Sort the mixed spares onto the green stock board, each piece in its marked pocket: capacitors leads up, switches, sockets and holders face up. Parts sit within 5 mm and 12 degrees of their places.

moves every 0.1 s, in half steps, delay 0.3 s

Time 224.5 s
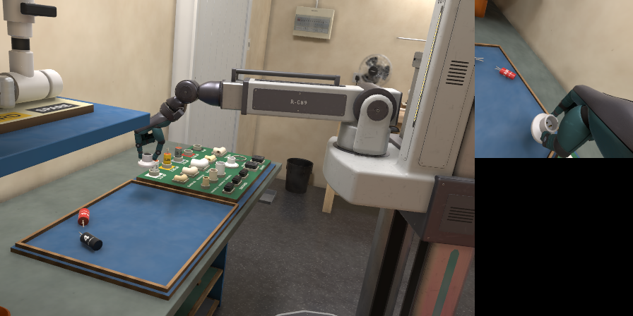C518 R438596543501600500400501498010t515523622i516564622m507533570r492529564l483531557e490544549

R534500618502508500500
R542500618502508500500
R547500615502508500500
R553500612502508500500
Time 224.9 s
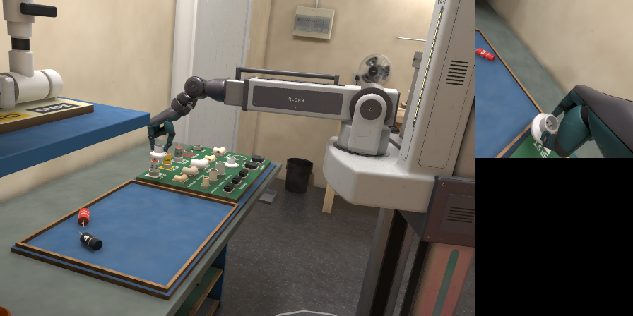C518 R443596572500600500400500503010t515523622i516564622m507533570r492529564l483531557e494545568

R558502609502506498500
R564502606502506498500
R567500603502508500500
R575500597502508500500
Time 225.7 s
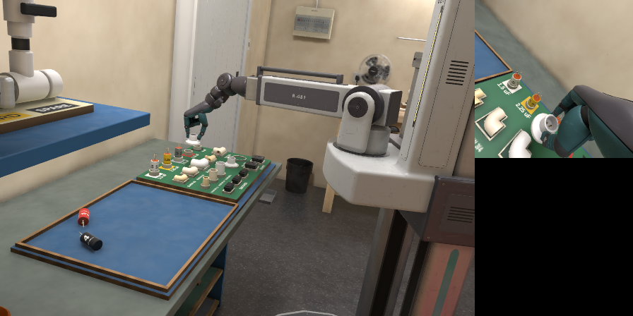C518 R467596618500600500401500513010t515523622i516564622m507533570r492529564l483531557e515545602

R595502577502510498500
R597506575502512498500
R593522569502512498500
R586542562500512498500
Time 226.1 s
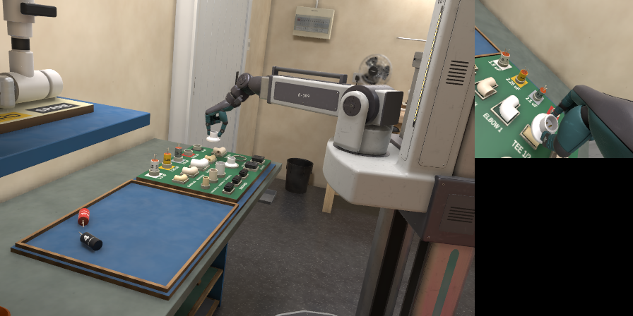C518 R483596634500600500402500519010t515523622i516564622m507533570r492529564l483531557e530545615

R564566544500510498500
R540578525502506498500
R518570509
R504550501
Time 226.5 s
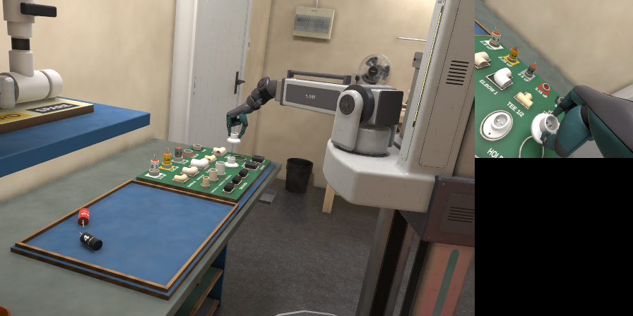C518 R503599649500600500404500527010t515523622i516564622m507533570r492529564l483531557e545548625

R500526498
Rt501512497i501490498m500500499
R498500498500502500500t501508498i501494499m501500500
Rt501507499i501495499m500500503r499500500l501500503
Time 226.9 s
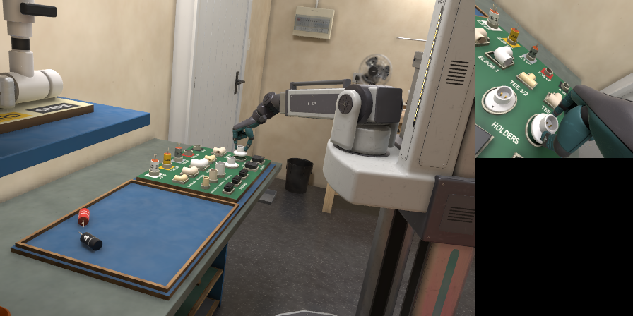C518 R511613654500600500405500530010t515523622i516564622m507533570r492529564l483531557e550559628

Rm500500504r499500501l501500504
Ri501494499m499500504r500500502
Rt500506499m500500503l500500504
R500498498
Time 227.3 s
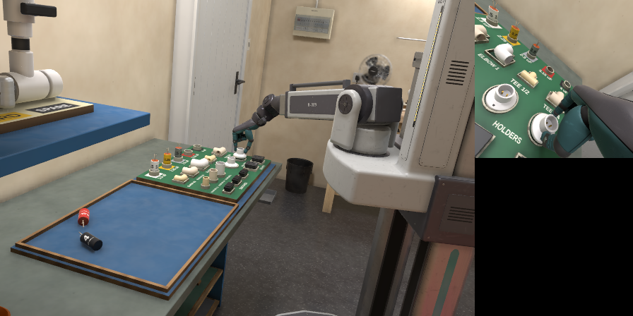C518 R511616654500600500405500531010t515523622i516564622m507533570r492529564l483531557e550560627

hold
Rm500501501r499500500
hold
hold
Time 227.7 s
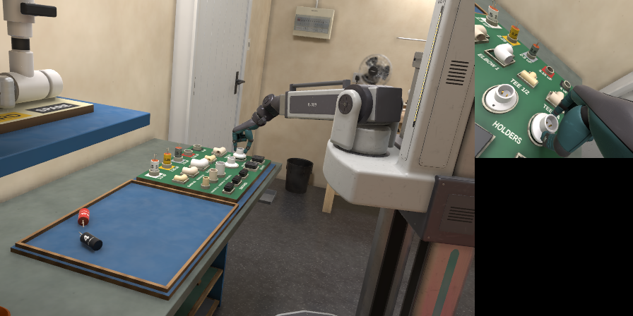C518 R511616654500600500405500531010t515524622i516565623m507533575r492529568l483530560e550560627

R496502501
R494504501500500498500
R495508503
R496510501
R498512500
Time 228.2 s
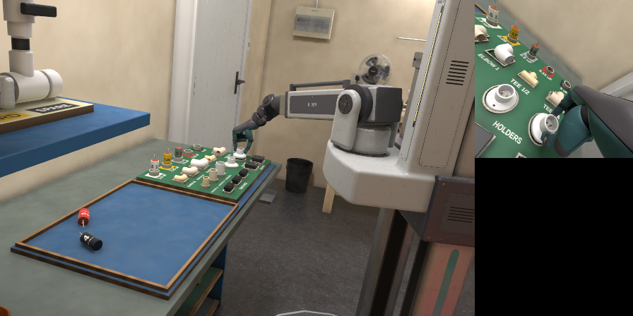C518 R511616654500600500405500531011t515524622i516565623m507534576r492529568l482530561e550560627

R498512498
R498510500
hold
hold
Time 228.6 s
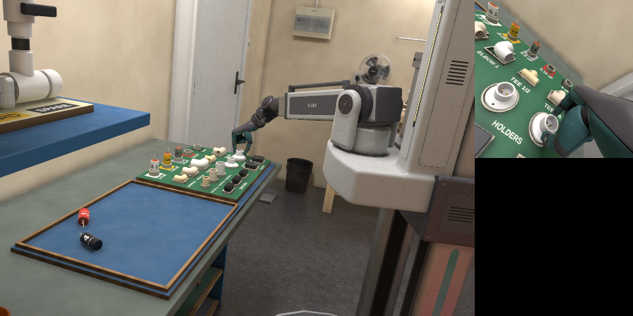C518 R511618654501600500405501531011t515524622i516565623m507534576r492529568l482530561e549562628

hold
R498500498500498500500t501503499i500497499
Rt500499500i500499500l499500500
R500500500500498500500i500501500l501500500
R500500500l501500500
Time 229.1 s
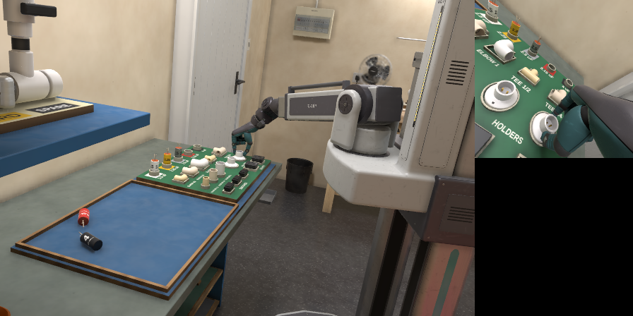C518 R511619654501600500405501531011t515524622i516565623m507534576r492529568l482530561e549563628

Rt500499500i500501500l501500500
Ri500501500
Rt500495500i500505500m500500501r500500501l500500501
R498498498t500493500i500510500m500501505r500501503l500501505
R498486498t500493500i500511500m500501506r500501507l501501506
R496468499500502500500t500497500m499501506r500502507l501501506
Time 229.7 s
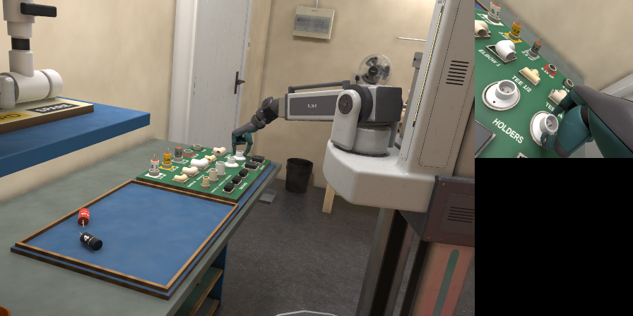C518 R511619654501600500405501530014t515522622i516567623m507534576r492529568l482530561e549563628

R489446494502500498500m499501505r500501504l501502505
R475428487504498497500t500501500r500501503l500501502
R447428470508494498500m500501503l500501502
R421440453510492498500l500501502
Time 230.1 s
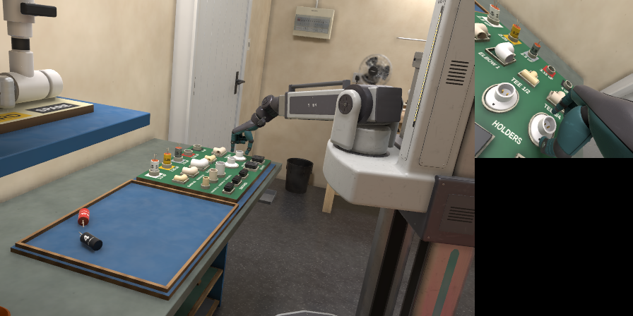C518 R511616654501600500405501530026t515515622i516578623m507535582r492530575l482531567e549560628

R404460440512490498500m500501501
R397480433514490497500
R396492429514490497500
R400498426512488498500
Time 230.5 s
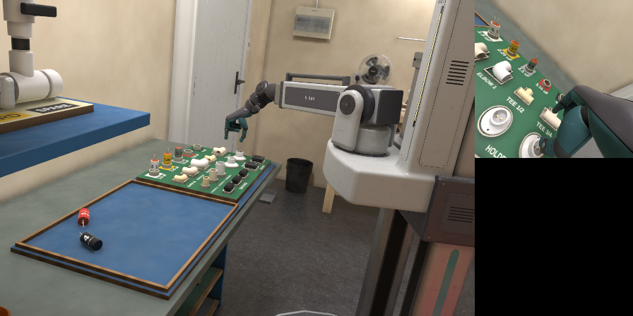C518 R501602649503600505404501527027t515516622i516579623m506536586r492531578l482532570e541549621

R405500421512488500500
R407502415512490500500
R414502409512490500500
R420502404510490500500
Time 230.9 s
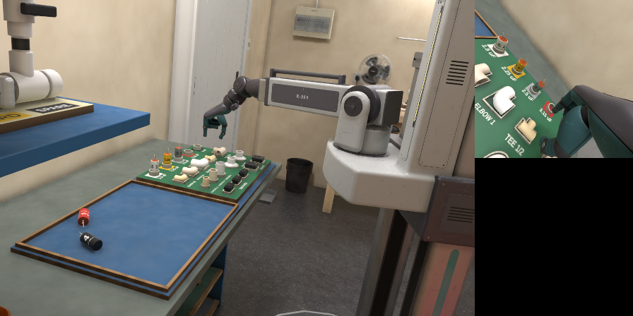C518 R481599635505599515402502520027t515516622i516579623m506536587r492531578l482533570e524546608

R427502398510490500500
R434502395510490500500
R442500391512490500500
R445500389512490500500
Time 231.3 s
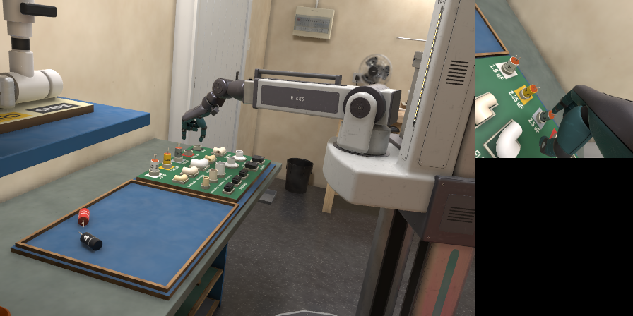C518 R463599616504597524401501513027t515516622i516579623m506536587r492531578l482533570e509547591

R449502388510490500500
R453502387510490500500
R457502386513490502500
R456502384513490502500
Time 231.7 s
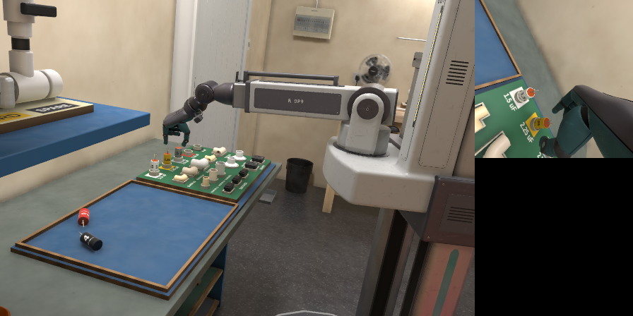C518 R450599594503594533400501506027t515516622i516579623m506536587r492531578l482533570e500548571

R456502384512488500500
R457502386512488500500
R457502386513488502500
R455502387513488502500
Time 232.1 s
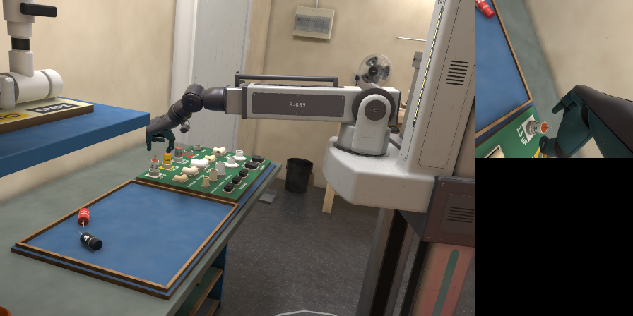C518 R441599570500591542400500500027t515516622i516579623m506536587r492531578l482533570e493549550

R455502387513488502500
R454502385513488502500
R455502387513488504500
R453502389515488503500
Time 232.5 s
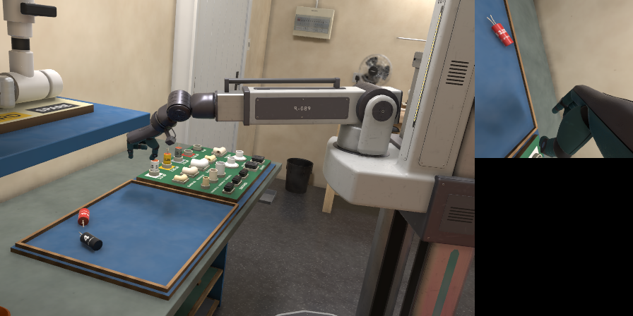C518 R432599546496586551400501491027t515516622i516579623m506536587r492531578l482533570e486551529

R453504389515486503500
R451508389515486503500
R452522393515488503500
R456538401513488504500
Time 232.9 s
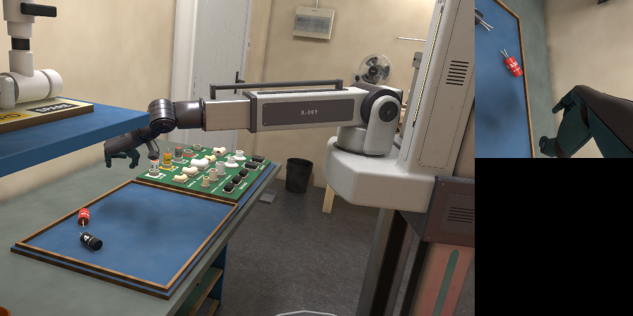C518 R422599523490580559401500483027t515516622i516579623m506536587r492531578l482533570e478553507

R466558423509490504500
R476570450507492503500
R487566476
R496548491
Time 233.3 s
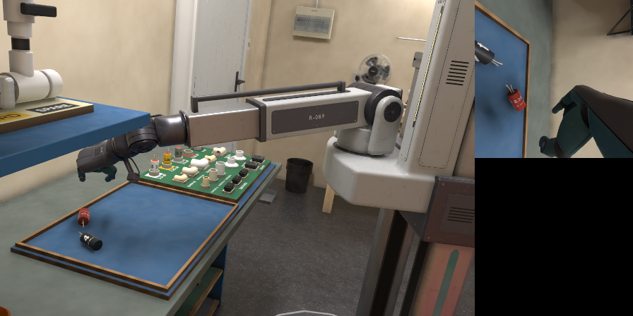C518 R412603500483573567403501475027t515516622i516579623m506536587r492531578l482533570e469560486

R500524500
hold
R498500502
R498500502
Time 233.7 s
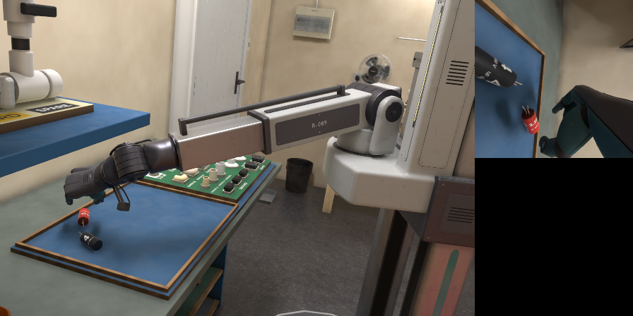C518 R409616493480570569404501472027t515516622i516579623m506536587r492531578l482533570e467572479

hold
hold
hold
R499500504
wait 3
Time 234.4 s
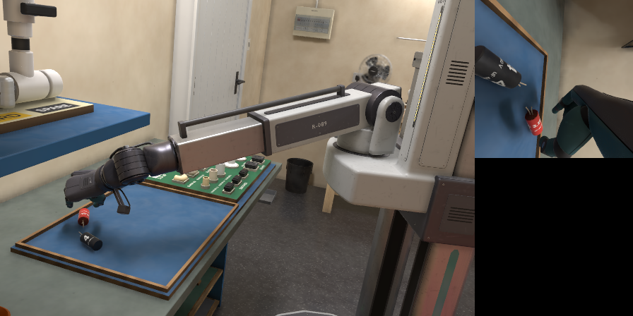C518 R409617493480570568404500471027t515516622i516579623m506536587r492531578l482533570e467573480

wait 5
R500510502i499505500
R501522504500500502500t500504500i499501500
R501534504i500497500
R501540504i500493500
R500536502t500498500i500502500
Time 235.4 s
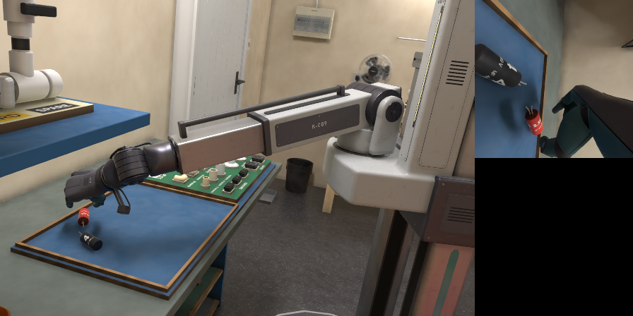C518 R409618493480570568404500471027t515516622i515580623m506536587r492531578l482533570e467573480

R498524502t500503499i500501500m500499499r500500498l501500499
R498512502t500497500i500501500m500500501r499500500l500500501
R498504502t500501500i500499500m500500501
Rt500501500m500501500l500500501
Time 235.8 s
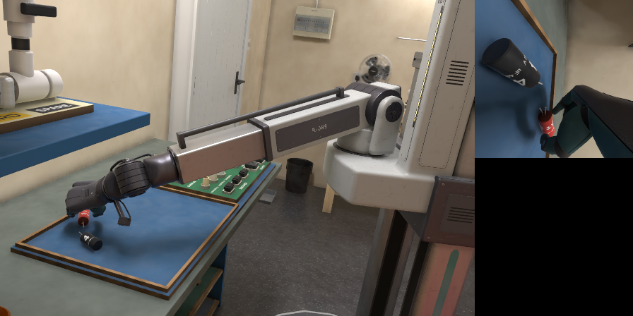C518 R409625493479570569404500471023t515519622i515577623m506536587r492531578l482533570e467580480

hold
Rr500500499
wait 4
Rt500503499i500501500m500499500
Rt500508498i500496500m500498497r501499497l501500498
Rt501512498i501491500m500498496r501499496l502499496
Rt501509498m500498496r500499496
Rt500495502i500495500m500501503r500501502l500500503
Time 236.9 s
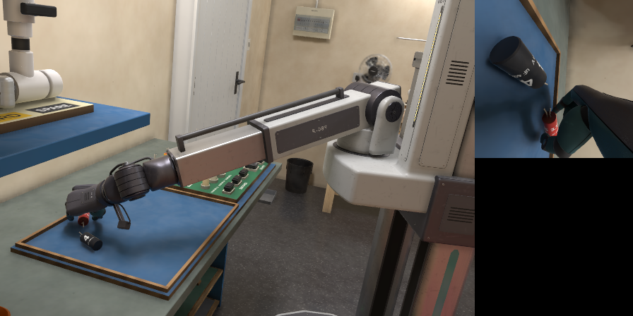C518 R409626493479570568404500471022t515521622i515578623m506537586r491531578l481532570e467581480

Rt499496502i499494499
Rt500499501i500492499m500502503r500500502l500501503
Rt500507498i501489498m500500498r500499497l501500498
Rt501511497i502488498m500498496r500499496l502499496
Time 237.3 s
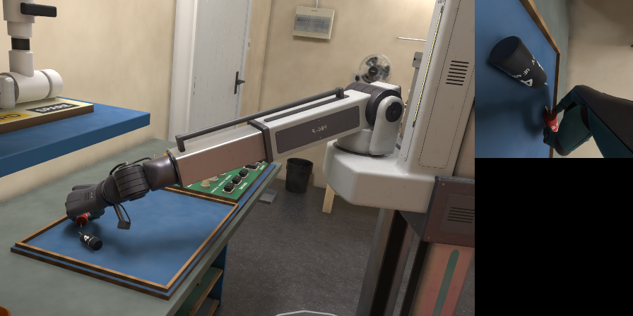C518 R409626493479570568404500471007t516531620i516571623m506534583r492530575l483531567e467581480

Rm500498496r500499496
Rt501511497m500498496r500499496l502499496
R500488502t501513497i501488498m500498496r500499496l501499496
R500472502m500499496r500499496l501499496
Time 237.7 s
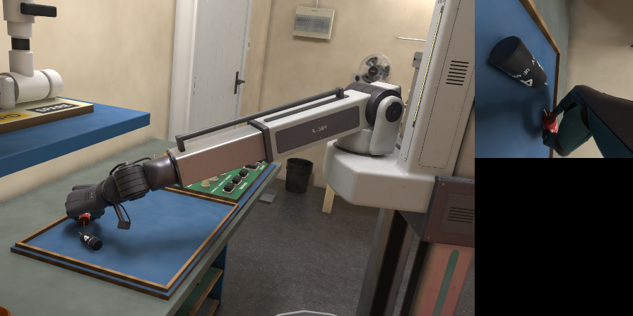C518 R409627493479570568404500471008t515527621i516564622m506535584r492531576l482531568e467581480

R501448504498500500500m500499496r500499496l501500496
R502426508i501490498m501499496r500499496
R504404518496500499500m501499496r500499496l501500498
R506390531493502497500m500499496r500499496l500500498
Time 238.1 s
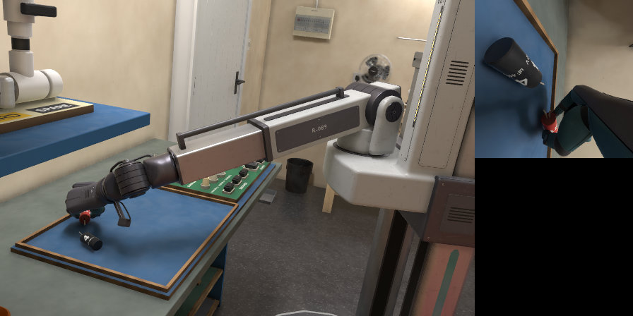C518 R409624493479570568404500471006t515526622i516563622m506533579r492530572l483530563e467579480

R512392551487504496500
R518400572483504495500m500500497r500500496l500501499
R526424591476506493500
R530448608472506491500
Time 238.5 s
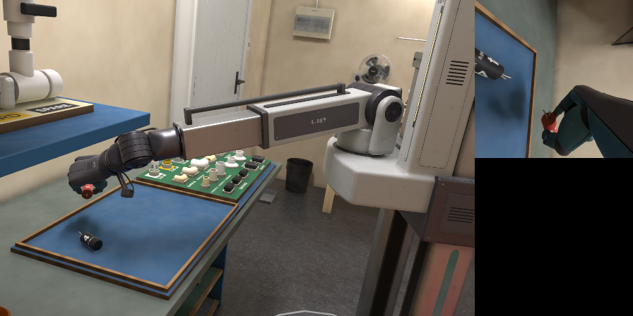C518 R410609496480572567404499471006t515526622i516563622m507532575r492528568l484530560e469562484

R532472618470508492500m500501498r499501497l500501499
R533486622470508492500
R535496622468508492500
R535498624468508494500
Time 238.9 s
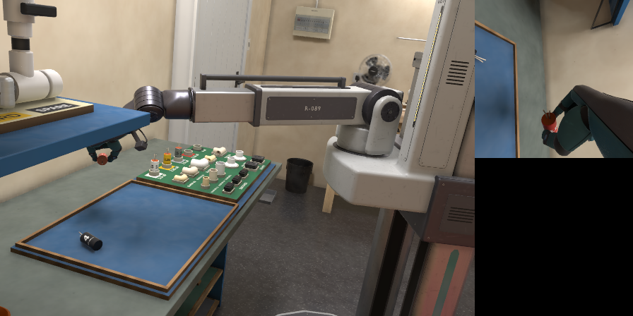C518 R416590514486583554403500475006t515526622i516563622m507532572r492528565l483530557e473545504

R535498624468508494500
R535498624468508492500
R533498622466508493500
R533500622466508495500
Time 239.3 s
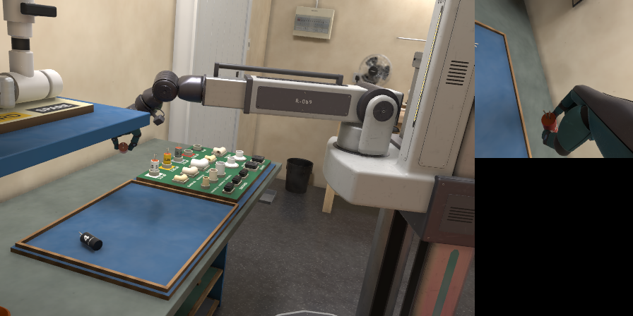C518 R423588538493594534402500480006t515526622i516563622m507533570r492529564l483531556e478540532

R535500624469508496500
R535500624468508494500
R535500624466508495500
R535500624467508496500
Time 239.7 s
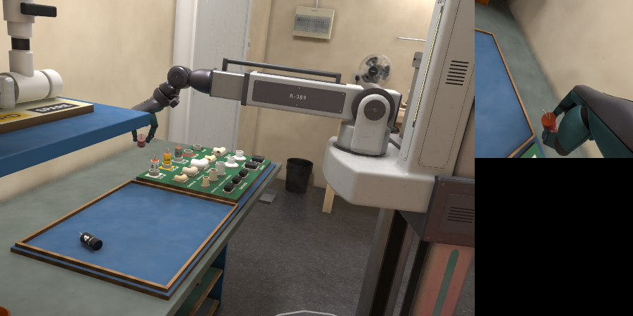C518 R431588562498599510401500486006t515526622i516563622m507533570r492529564l483531556e483538560

R535502624469508496500
R537502623469508496500
R536502621467506496500
R536502621467506498500
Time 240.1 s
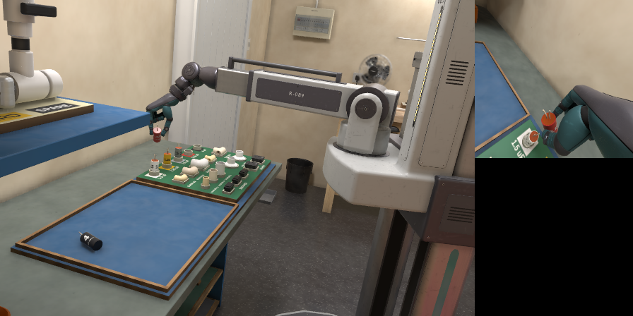C518 R438588587501599487400500491006t515526622i516563622m507533570r492529564l483531556e488539590

R535504622467508498500
R535504622467508498500
R534510620469506498500
R536518617469506498500
